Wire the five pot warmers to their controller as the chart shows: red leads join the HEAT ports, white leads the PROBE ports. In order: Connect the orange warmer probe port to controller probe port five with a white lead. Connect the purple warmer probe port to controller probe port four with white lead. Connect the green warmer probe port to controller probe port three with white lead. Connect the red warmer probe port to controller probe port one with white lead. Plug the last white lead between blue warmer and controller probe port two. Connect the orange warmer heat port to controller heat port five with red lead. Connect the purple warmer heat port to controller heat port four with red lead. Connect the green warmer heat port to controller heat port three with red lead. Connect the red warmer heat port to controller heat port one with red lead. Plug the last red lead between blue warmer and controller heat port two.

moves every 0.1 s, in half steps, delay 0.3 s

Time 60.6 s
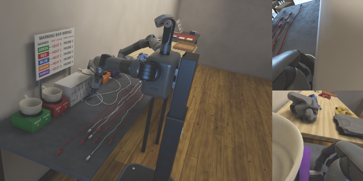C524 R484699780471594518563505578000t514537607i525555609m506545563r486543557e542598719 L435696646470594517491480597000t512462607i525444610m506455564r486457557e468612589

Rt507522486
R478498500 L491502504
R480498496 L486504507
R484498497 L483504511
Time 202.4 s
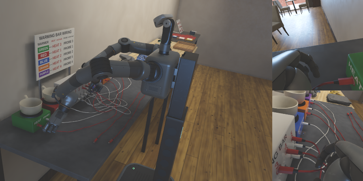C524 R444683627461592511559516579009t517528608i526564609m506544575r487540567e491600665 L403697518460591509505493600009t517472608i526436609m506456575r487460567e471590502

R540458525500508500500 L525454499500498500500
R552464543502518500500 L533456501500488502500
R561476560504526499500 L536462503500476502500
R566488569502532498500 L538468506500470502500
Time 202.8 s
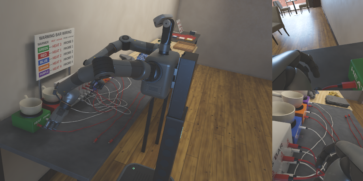C524 R450674631461591513562516577009t517528608i526564609m506544575r487540567e493594670 L407689517459591508504493600009t517472608i526436609m506456575r487460567e476587497

R567494571502534498500e531476557 L539472508498468502500
R567498573504534499500e533468550 L543478509498468502500
R569500571505534497500e536478552 L545484507500470502500
R571504572505534497500e541492557 L548488506500468502500
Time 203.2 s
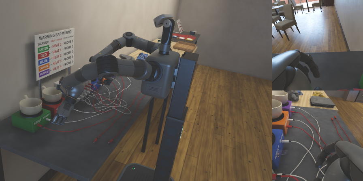C524 R463671644465591522576515563009t517528608i526564609m506544575r487540567e499590683 L414682518457590500484493599009t517472608i526436609m506456575r487460567e478584495

R569508571504534499500e545498558 L547492508498468502500
R569512571504534499500e550500557 L547498510498468502500
R569516569503532496500 L547500508500468502500
R570516567502532498500 L548504506500470502500
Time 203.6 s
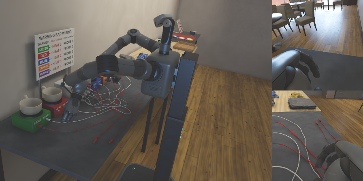C524 R479672660472590533590513542009t517528608i526564609m506544575r487540567e508587696 L425679519457589488462493592009t517472608i526436609m506456575r487460567e478584496

R572516568504534499500 L550506504500470502500
R572518568504534499500 L550508504500468502500e492498509
R568518567504532499500 L548510506500468502500e490504510
R568518569504532499500 L545510507498468502500e491508506
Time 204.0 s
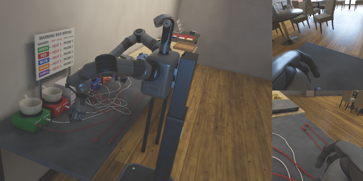C524 R495675676482589541597511519009t517528608i526564609m506544575r487540567e521587708 L436680520459588478441493580009t517472608i526436609m506456575r487460567e477585496

R569516569504532499500 L546512505498468502500
R570516567502532498500 L546514503500470502500
R570518567502532498500 L548514504502470502500
R570520567504532499500 L546516503500468502500
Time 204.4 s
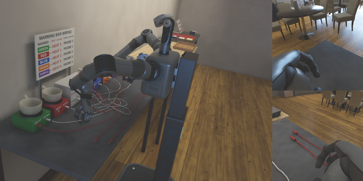C524 R510679691493588547599511495009t517528608i526564609m506544575r487540567e538587716 L446682521464587467423492564009t517472608i526436609m506456575r487460567e475586498

R569520569504532499500 L544518505500468502500
R566524569504532499500 L544518505500468502500
R562526564504530499500 L544518505500470502500
R558526555504528499500 L544520503500470502500
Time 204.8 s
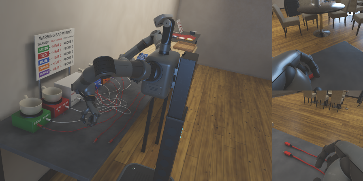C524 R526683706505587549595511471009t517528608i526564609m506544575r487540567e556588721 L457686522471586459411491544009t517472608i526436609m506456575r487460567e475588498

R550526547502524498500 L542520503500470502500
R541524541502514500500 L538520504500474502500
R532522533 L534518503500482500500
R526518524500502500500 L528516502502492500500
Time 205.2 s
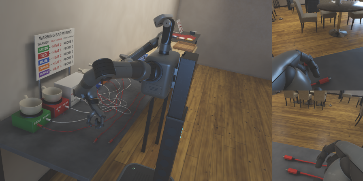C524 R540689718517586549587511452009t517528608i526564609m506544575r487540567e567588721 L467690523479585452403489522009t517472608i526436609m506456575r487460567e475591497

R517512516 L522510500
R509504508 L512506500
hold
hold
